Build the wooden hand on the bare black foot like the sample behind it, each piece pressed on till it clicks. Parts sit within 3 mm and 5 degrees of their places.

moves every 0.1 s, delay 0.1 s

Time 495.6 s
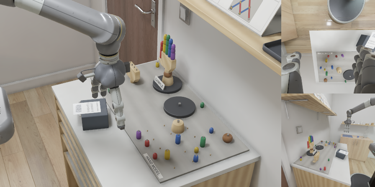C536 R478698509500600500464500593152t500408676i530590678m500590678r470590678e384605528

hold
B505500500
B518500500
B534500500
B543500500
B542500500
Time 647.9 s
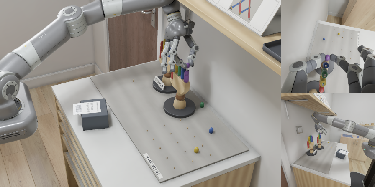C536 R549711597526582449415494447010t500480675i530592677m500514677r470592677e435672613

Rr500503499
R500501500
R499503499
R499504499
R500504500i500501499r500501499
hold
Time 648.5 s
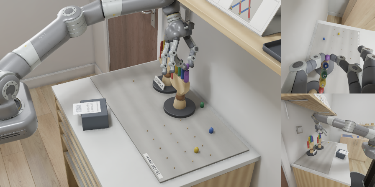C536 R548712597527582449415494447011t500480675i530593677m500514677r470593677e435673614

hold
Rt500514494i500501500m500477489
Rt500517493m500473487r500501500
Rt500521491m500468483
R500502500t500523490m500464480
R500503500t500526488m500461477
R500503500
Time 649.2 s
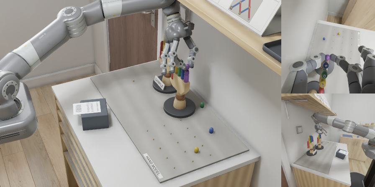C536 R549712597527581449415494447010t500481675i530595676m500514677r470595676e435673614

hold
R500503500
hold
R500501500
hold
hold
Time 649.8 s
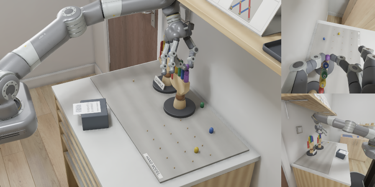C536 R548713597527581449415494447010t500481675i530595676m500514677r470595676e434673614

R500500500
R499501501
R500502500
R500503500t500523490m500465480r500499500
Rt500525488m500461477
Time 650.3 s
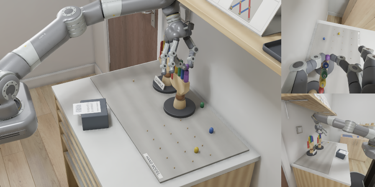C536 R548713597527581449415494447010t500481675i530595676m500514677r470595676e434673614

R500503501
hold
R501502501r500501500
hold
R502501500
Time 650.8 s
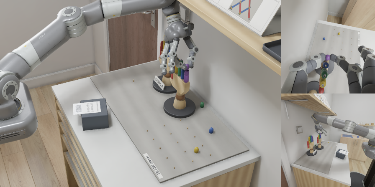C536 R548713597527581448415494447009t500481675i530595676m500514677r470594676e435673614

R501500498
R501501498
R500500499
R499500499
R499501498t500523489i500499500m500464479r500499500
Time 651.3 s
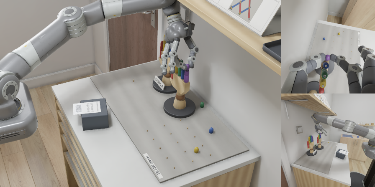C536 R549713597527582449415494447009t500481675i530595676m500514677r470595676e435673613

R500502498t500518492i500497501m500471485r500497501
R501503499t500516494i500498501m500474487
Rt500519492m500470484r500499500
R500503500t500521490i500501500m500466481r500501500
R500503499t500524489m500463478r500502499
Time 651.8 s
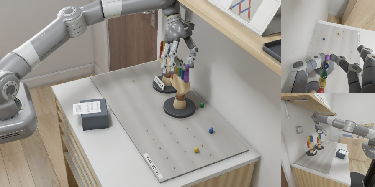C536 R549713596527582449415495447010t500481675i530593677m500514677r470592677e435673614

R499502499t500525488m500461477
Ri500501499
R499501500
R499500501
R499501500
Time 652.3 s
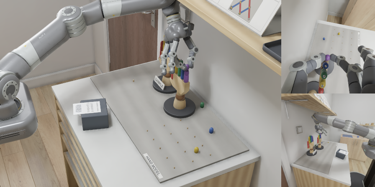C536 R548712596527582449415495447009t500481675i530594676m500514677r470594676e434673614

R499500500
R499500501
R499501502
R500502501
R500503501
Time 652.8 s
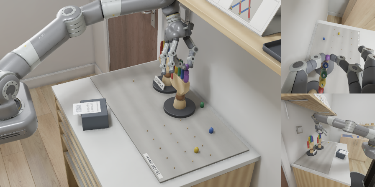C536 R548712597527581449415495447009t500481675i530594676m500514677r470594676e434673614

hold
R499503501
hold
R501501502
R501502502
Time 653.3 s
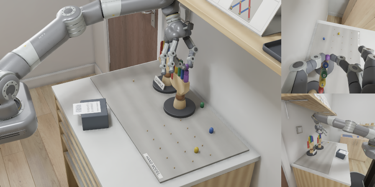C536 R548712597527581448415495447009t500481675i530594676m500514677r470594676e434673614

R501501502
R501500502
R502501500
R502500500
R502500500
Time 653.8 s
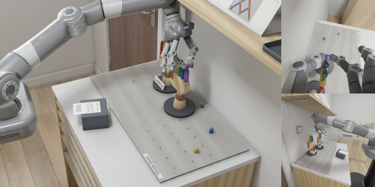C536 R549712597526581448415494447009t500481675i530594676m500514677r470594676e435673613

R501501500
R501502500
R500503500
hold
R501503501
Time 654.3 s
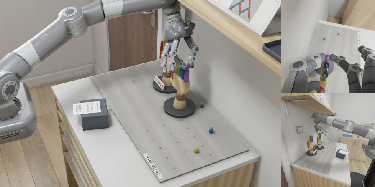C536 R549712597527581448415494447009t500481675i530594676m500514677r470594676e435673613

R501503500
R501501499
R501502499
R501501498
R501500498
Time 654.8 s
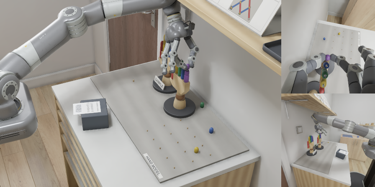C536 R549712597527582448415494447009t500481675i530594676m500514677r470594676e435673613

R501501498
R500500498
R499499498
R500501498
R500502499t500520491i500499501m500467482r500499501
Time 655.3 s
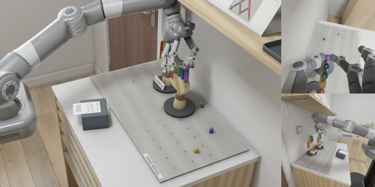C536 R549712596526582449415494447009t500481675i530594676m500514677r470594676e435673613

R500503499t500515494i500497502m500475488r500497501
R500503500t500517493i500498501m500472486r500499501
R500504501t500520491i500499500m500468482
R500503501t500523490i500501499m500464480r500502499
R499502500t500525488i500502499m500461477
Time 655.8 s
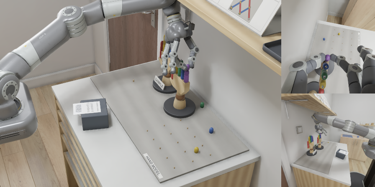C536 R549712596527581449415495447010t500481675i530592677m500514677r470593677e435673613

R499502499
R499501500
R498500500
R498501499
R498500500
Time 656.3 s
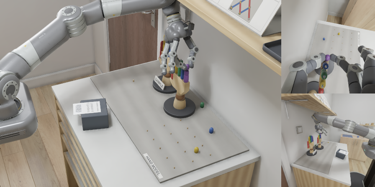C536 R548712596527582449415495447009t500481675i530594676m500514677r470594676e434673614

hold
R500501500
R500502500t500520491i500499501m500467482r500499501
R500503500t500515494i500498501m500475488r500497501
Rt500517493i500499501m500472486r500498501
R500504501t500520492m500468483r500499500
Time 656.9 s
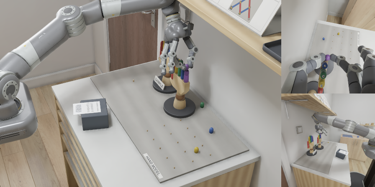C536 R548712596527581449415495447010t500481675i530593677m500514677r470593677e434673614

R500503502t500523490i500501499m500464480r500502499
R500502502t500525488m500461477
R500502502i500501499
R500501502
R499500502
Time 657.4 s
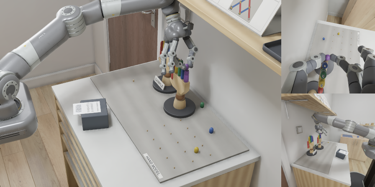C536 R548712597527581448415494447010t500481675i530593676m500514677r470594676e434673614

R499501502
R500500502
R501500502t500522490m500465480
R501501501m500466481
R501502500t500516493i500497501m500473486r500497501
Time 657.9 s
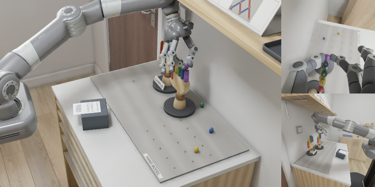C536 R548712597527581448415494447010t500481675i530594676m500514677r470594676e434673614

R500503500t500512496m500479491
R500503499t500515494i500499501m500475488r500499501
Rt500518493i500501500m500471486r500501500
R501503500t500521491i500502499m500468483r500502499
R501502501t500523490m500464480
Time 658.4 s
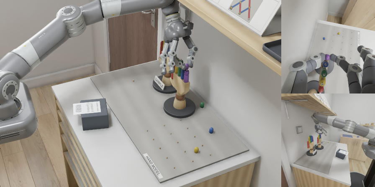C536 R548712597527581448415495447010t500481675i530593677m500514677r470593677e434673614

R502502501t500526488i500502499m500461477r500502499
R502501500t500525488
hold
R501501500
R502500500
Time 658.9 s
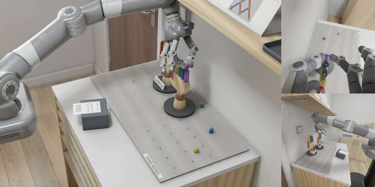C536 R548712597527581448415494447009t500481675i530594676m500514677r470594676e435673614

R503499499
R502501499t500523489i500499501m500464479r500499501
R501502499t500517493i500497502m500471485r500497502
R500503500t500512495i500495502m500478490r500495502
Rt500513495i500497501m500477489r500497501
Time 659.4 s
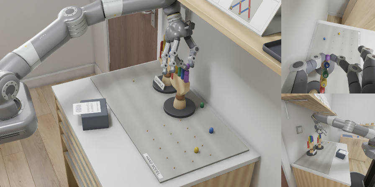C536 R549712597527582449415494447010t500481675i530593677m500514677r470593677e436673613

R499504500t500516494i500500499m500473487r500500499
R499503501t500519492i500503499m500470484r500503499
R501502500t500522490i500503499m500466481
R502502498t500524488m500463478
Rt500526488m500461477r500501500
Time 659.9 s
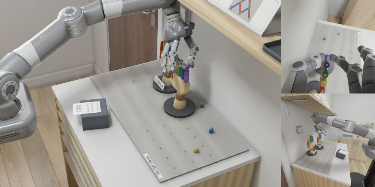C536 R549712597527581448415494447010t500481675i530594677m500514677r470594677e435673613

R500503500t500525488i500501500
R500504500
hold
R501503499
hold
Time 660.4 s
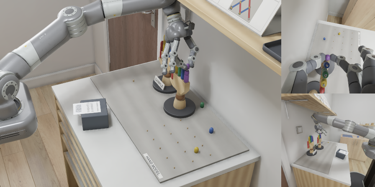C536 R549712597527581448415495447009t500481675i530595677m500514677r470594677e435673613

R500502499
R500503499
hold
R500504499
hold
R501503498
R501502498
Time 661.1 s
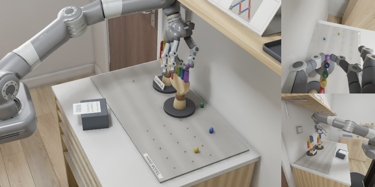C536 R549712597527581449415495447009t500481675i530595677m500514677r470594677e435673613

hold
R500503499
R500504499
hold
hold
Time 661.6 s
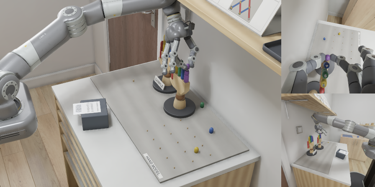C536 R549712597527581449415495447009t500481675i530595677m500514677r470594677e435673613

R501503497
R500503496
R500502496
R500501496
R500501496
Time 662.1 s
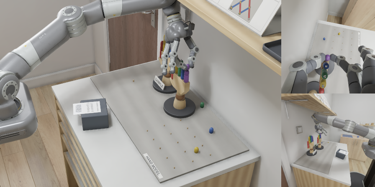C536 R549713596527582449415495447009t500481675i530595677m500514677r470594677e435673613

R499500497
R499499499
R500500499
R500502499
R500503499t500522490i500499500m500465480
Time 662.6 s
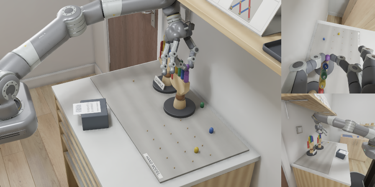C536 R549712596527582449415494447009t500481675i530595677m500514677r470594677e434672614

R500503499t500525489m500461477
R501504499
hold
R500504499
hold
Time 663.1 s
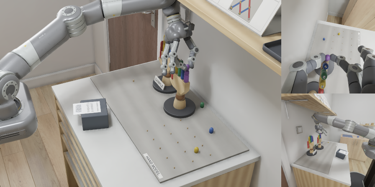C536 R549713596527581449415495447009t500481675i530594677m500514677r470594677e434673614

R500504500
hold
hold
hold
R501504500501500500500
R504504502
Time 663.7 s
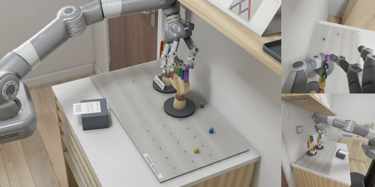C536 R549713596527581449415495447009t500481675i530594677m500514677r470594677e434673614

R503503502
R501502499
R499502498
hold
R500503499
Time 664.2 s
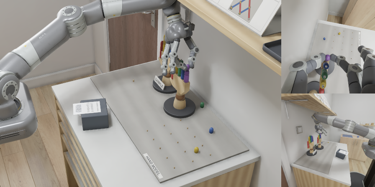C536 R549713596527582449415495447009t500481675i530594677m500514677r470594677e435672613

hold
R501504499
R501503499
R500502498
hold
